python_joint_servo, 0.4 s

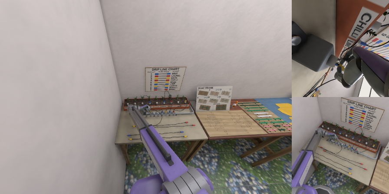R joints -12 70 290 -71 -97 33, 724 -65 64, -62 -72 -31, 76 -65 -2, 0, tips 19 36 105, 19 58 104, 7 32 69, -8 28 63, -18 31 56. Torso joints 704. Base. Camera 40 152 893, 74 -17 -65, -23 -97 0
arm.servo_j([-0.204, 1.227, 0.290, -1.238, -1.700, 0.583])
arm.gripper.move(0.000)
arm.move_thumb(0.019, 0.036, 0.105)
arm.move_index(0.019, 0.058, 0.104)
arm.move_middle(0.007, 0.032, 0.069)
arm.move_ring(-0.008, 0.028, 0.063)
arm.move_little(-0.018, 0.031, 0.056)
torso.move(0.704)
base.move(0.000, 0.000, 0.000)

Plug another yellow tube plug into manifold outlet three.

arm.servo_j([-0.206, 1.242, 0.285, -1.239, -1.707, 0.569])
arm.move_thumb(0.019, 0.043, 0.099)
arm.move_index(0.020, 0.053, 0.102)
arm.move_middle(0.007, 0.033, 0.069)
arm.move_ring(-0.008, 0.029, 0.063)
arm.move_little(-0.016, 0.031, 0.056)
